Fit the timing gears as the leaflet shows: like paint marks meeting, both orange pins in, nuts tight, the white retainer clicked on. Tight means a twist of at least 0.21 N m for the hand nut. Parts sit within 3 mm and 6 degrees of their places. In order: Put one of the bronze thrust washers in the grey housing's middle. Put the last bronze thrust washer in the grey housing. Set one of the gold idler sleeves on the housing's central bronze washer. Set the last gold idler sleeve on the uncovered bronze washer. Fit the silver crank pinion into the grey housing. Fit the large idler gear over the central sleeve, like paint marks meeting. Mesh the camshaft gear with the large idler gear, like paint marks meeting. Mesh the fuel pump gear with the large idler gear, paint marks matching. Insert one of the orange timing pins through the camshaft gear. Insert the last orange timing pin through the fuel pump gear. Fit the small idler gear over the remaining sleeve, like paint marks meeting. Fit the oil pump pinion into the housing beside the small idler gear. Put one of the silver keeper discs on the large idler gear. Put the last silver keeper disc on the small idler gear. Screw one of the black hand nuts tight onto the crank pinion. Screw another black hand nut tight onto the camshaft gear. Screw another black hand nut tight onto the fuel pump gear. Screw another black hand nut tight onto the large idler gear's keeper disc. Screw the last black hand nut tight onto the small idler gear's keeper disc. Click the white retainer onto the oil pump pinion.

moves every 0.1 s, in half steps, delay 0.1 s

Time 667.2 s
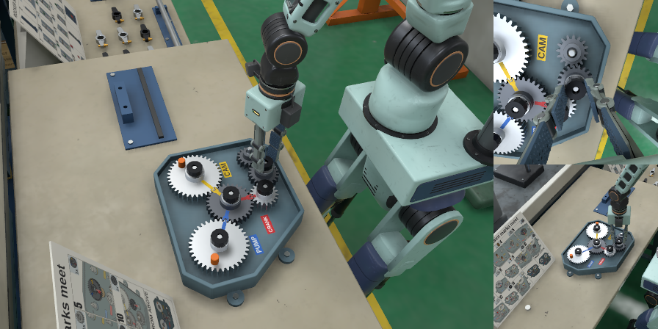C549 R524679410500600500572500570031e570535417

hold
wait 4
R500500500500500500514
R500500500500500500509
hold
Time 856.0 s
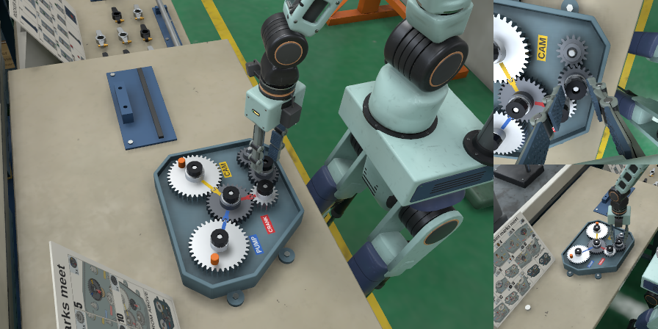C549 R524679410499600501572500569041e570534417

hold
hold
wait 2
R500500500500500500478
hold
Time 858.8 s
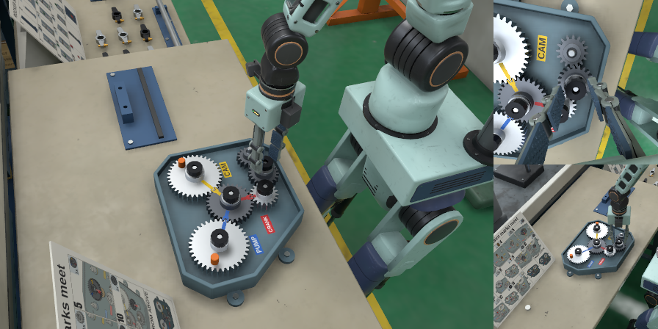C549 R524679410499600501572500569040e570535417

hold
hold
hold
hold
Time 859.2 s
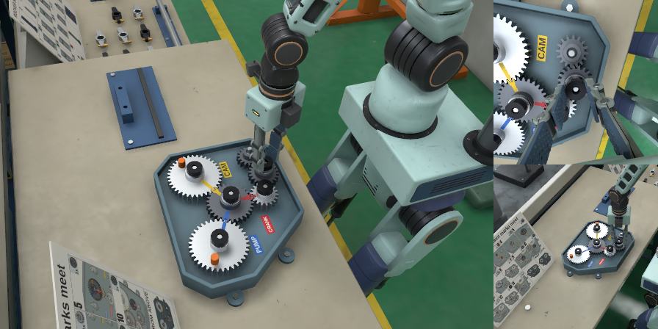C549 R524679410499600501572500569031e570535417

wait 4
R500500500500500500515
R500500500500500500509
hold
hold
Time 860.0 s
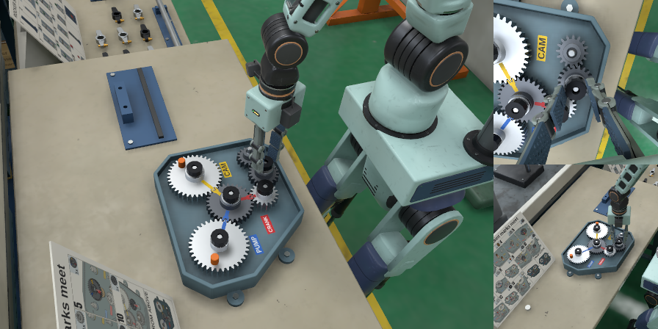C549 R524679410499600501572500569039e570535417

hold
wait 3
R500500500500500500478
hold
hold
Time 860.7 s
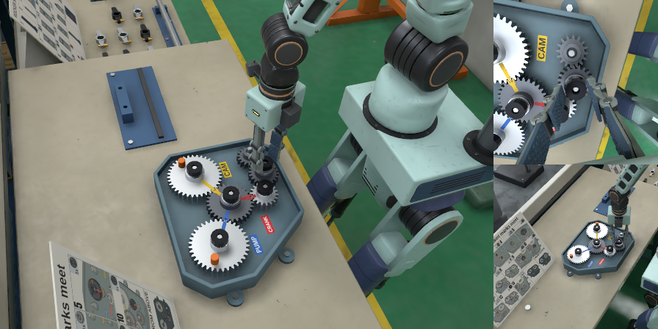C549 R524679410499600501572500569033e570535417

hold
hold
hold
hold
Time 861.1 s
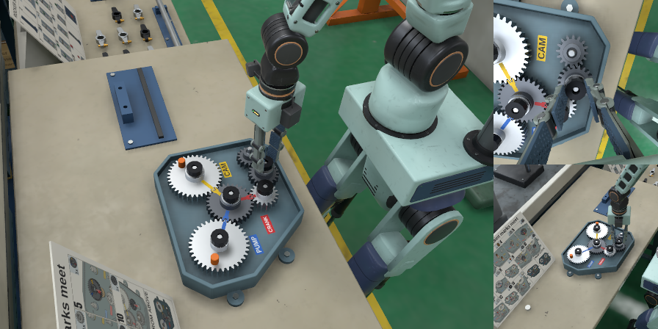C549 R524679410499600501572500569031e570535417

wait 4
R500500500498500501515
R500500500498500501509
hold
hold
hold
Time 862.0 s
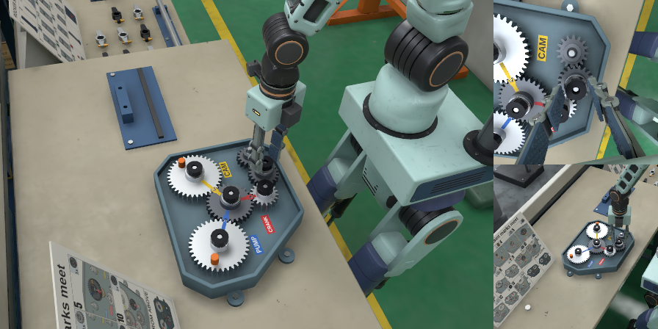C549 R524679410499600500572501569040e570534417

hold
hold
hold
R500500500502500499478
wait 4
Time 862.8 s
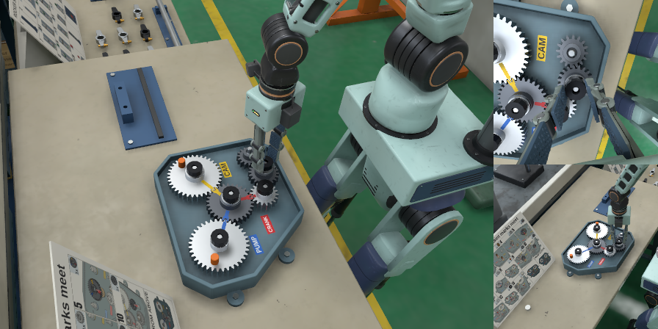C549 R524679410499600501572500569032e570535417

hold
hold
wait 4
R500500500498500501515
R500500500498500501509
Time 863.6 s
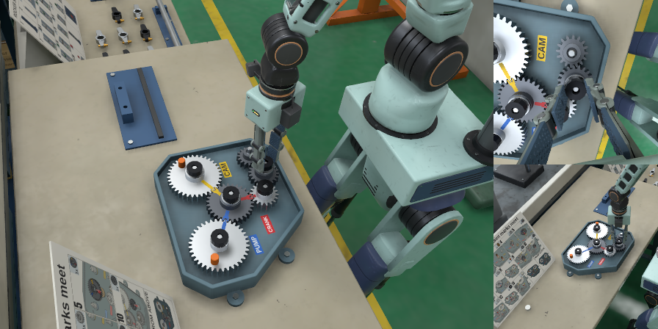C549 R524679410499600501572500569031e570535417

hold
hold
hold
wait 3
R500500500499500498478
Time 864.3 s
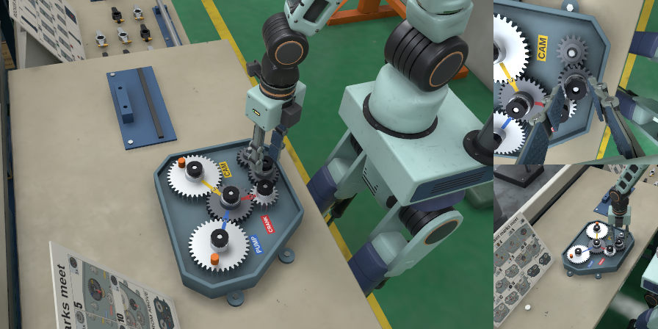C549 R524679410499600500572501569040e570534417

hold
hold
hold
hold
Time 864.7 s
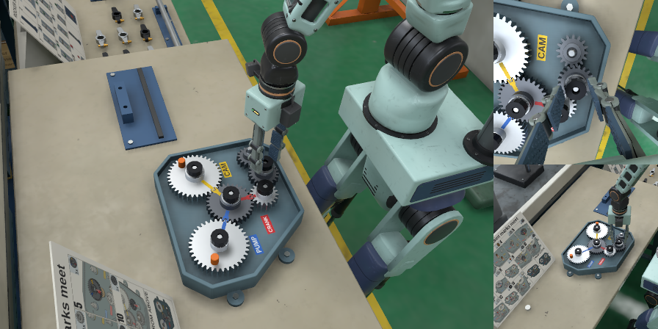C549 R524679410500600499572501569040e570535417

hold
hold
hold
hold
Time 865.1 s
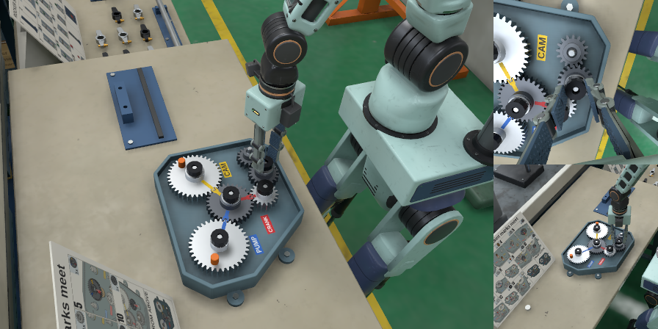C549 R524679410500600499572501569032e570535417

hold
hold
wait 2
R499500498501498502515
R499500498501498502509
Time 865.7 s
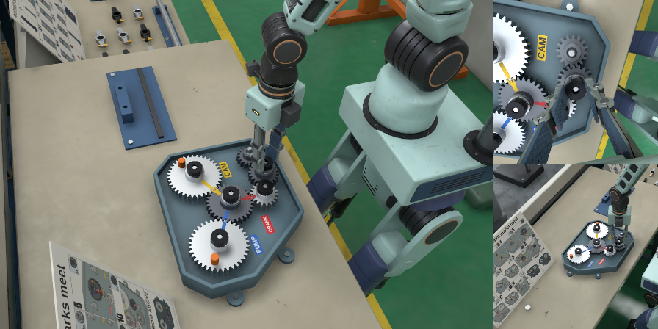C549 R524679410499600500572501569032e570535417

R500500500500500500500
hold
hold
hold
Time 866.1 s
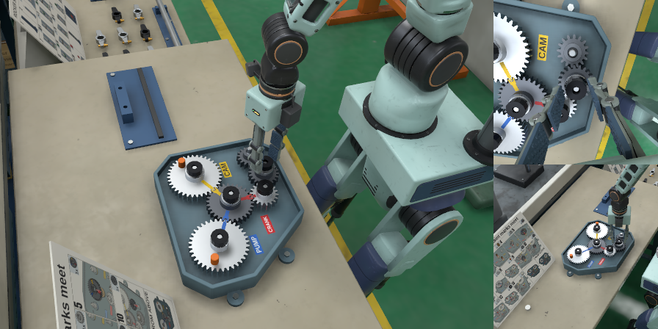C549 R524679410499600500572501570040e570534417

hold
hold
R500500500500500500478
hold
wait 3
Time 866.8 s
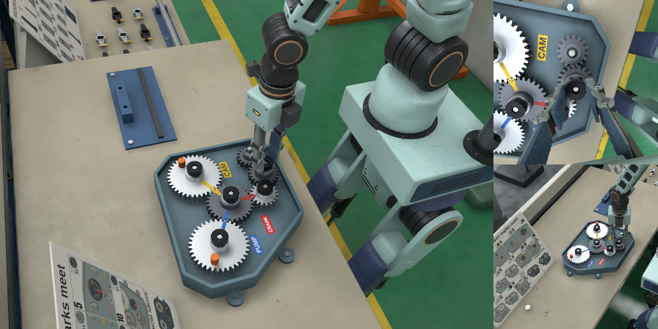C549 R524679410499600500572501570032e570534417

hold
hold
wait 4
R499500498500500500514
R499500498500500500509
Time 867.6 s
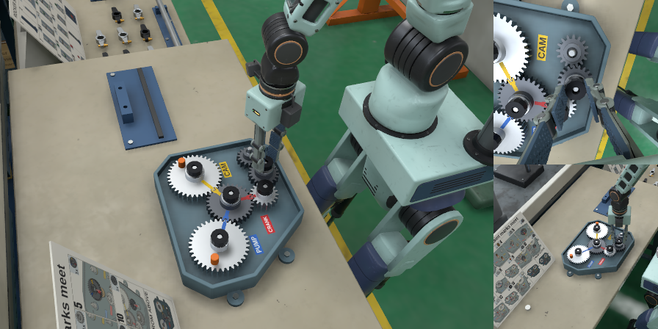C549 R524679410499600500572501570031e570535417

hold
hold
hold
hold
hold
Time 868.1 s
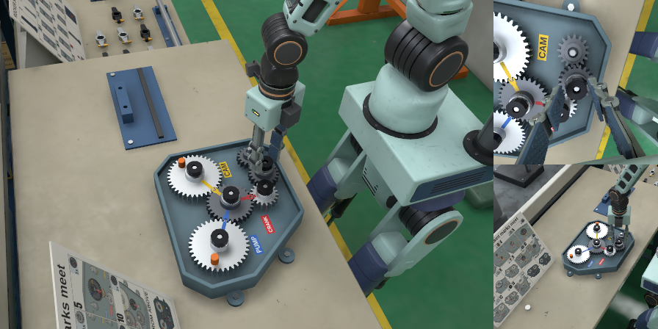C549 R523679410499600500572501570040e570535417

hold
R501500502500500500478
hold
R500500500
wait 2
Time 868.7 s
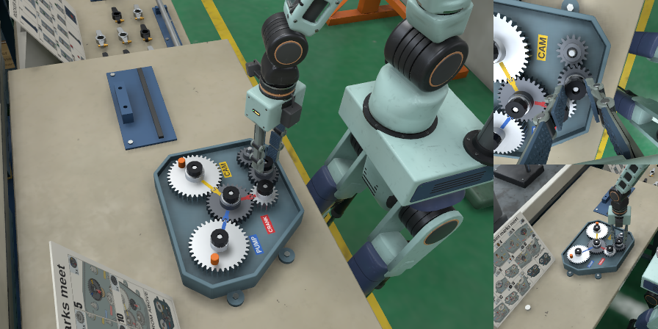C549 R524679410499600500572501570032e570534417

hold
hold
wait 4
R499500498500500500514
R499500498500500500509
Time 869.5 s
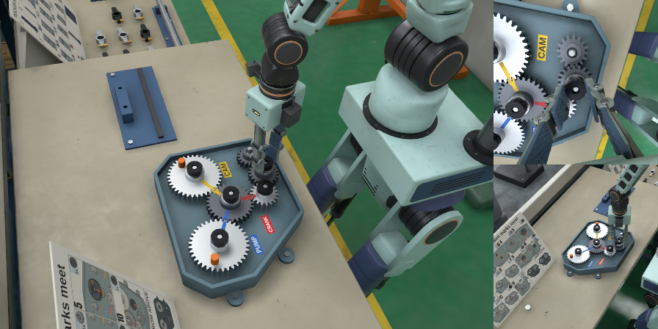C549 R524679410499600500572501570031e570535417

hold
hold
hold
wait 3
R501500502500500500478
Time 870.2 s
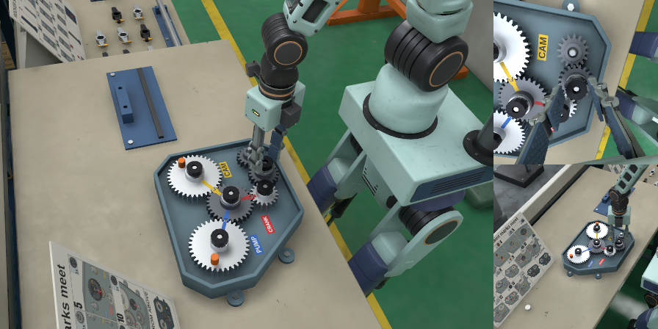C549 R524679410499600500572501570040e570535417

hold
R500500500
hold
hold
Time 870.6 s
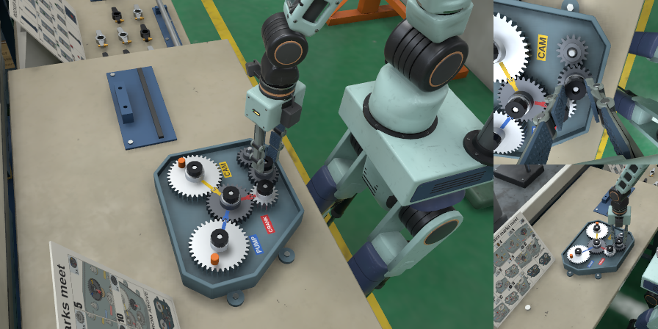C549 R524679410499600500572501570032e570535417

hold
hold
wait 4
R499500498500500500515
R499500498500500500509
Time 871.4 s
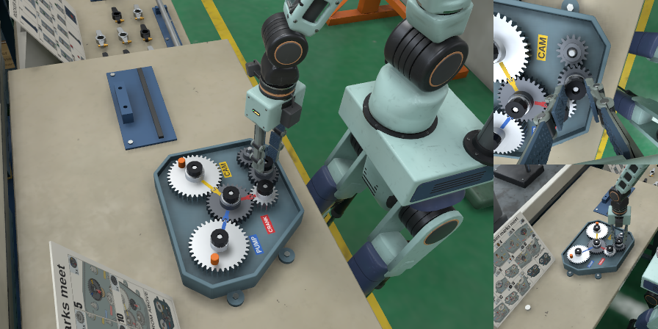C549 R524679410499600500572501570031e570535417

hold
hold
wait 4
R501500502500500500478
hold
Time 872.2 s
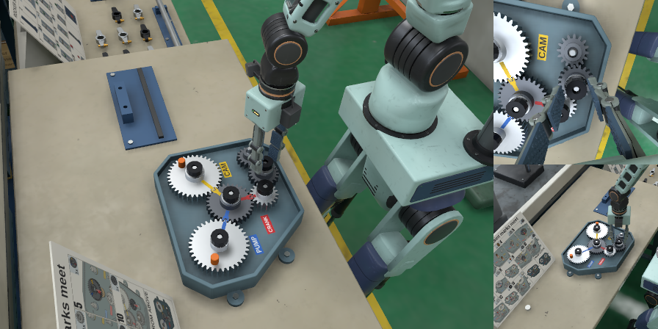C549 R524679410499600500572501570040e570535417

hold
hold
hold
hold
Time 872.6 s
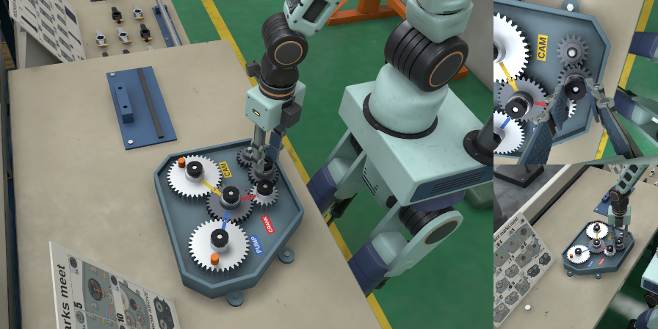C549 R524679410499600500572501570032e570535417

hold
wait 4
R499500498500500500514
R499500498500500500509
hold
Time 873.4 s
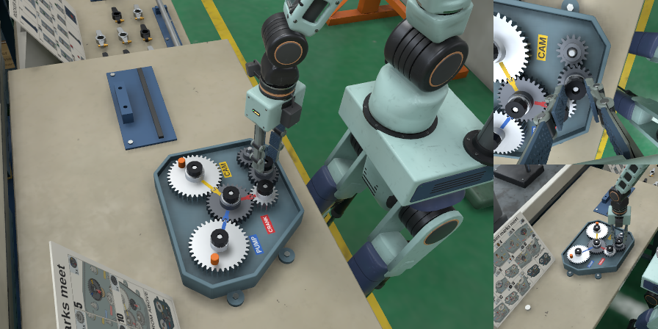C549 R524679410499600500572500570032e570535417

hold
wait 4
R500500500500500500478
hold
hold
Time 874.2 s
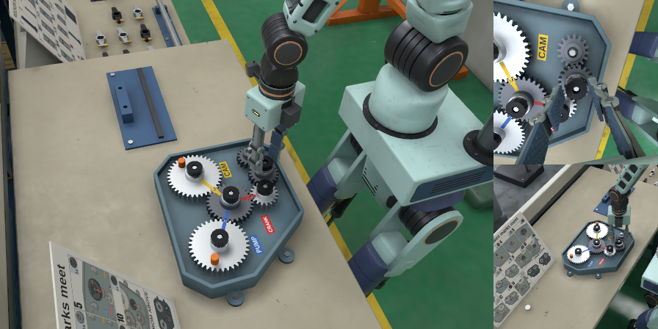C549 R524679410499600500572501570040e570535417

hold
hold
hold
hold
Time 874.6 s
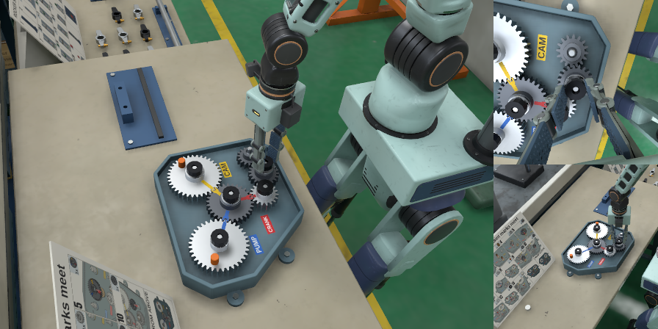C549 R524679410499600500572500570031e570535417

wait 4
R500500500500500500514
R500500500500500500509
hold
hold
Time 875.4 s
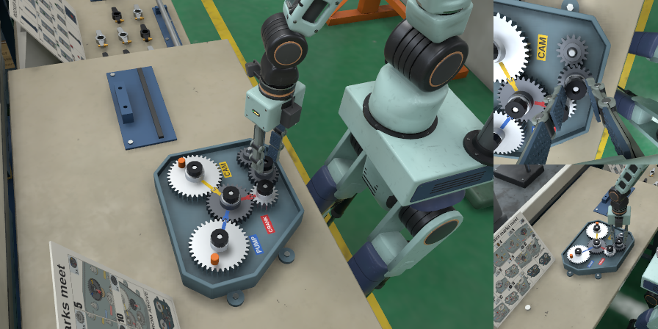C549 R524679410499600500572500570039e570535417

R500500500
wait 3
R500500500500500500478
hold
hold
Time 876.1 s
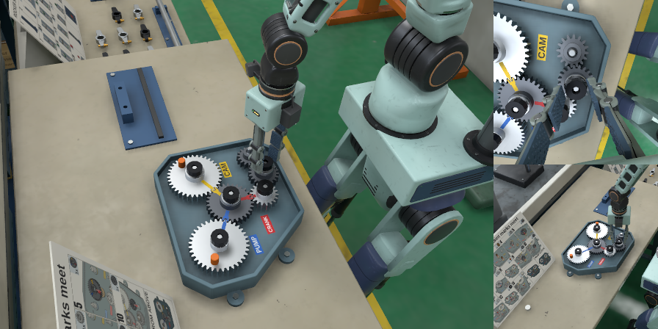C549 R524679410499600500572500570034e570535417

hold
hold
hold
hold
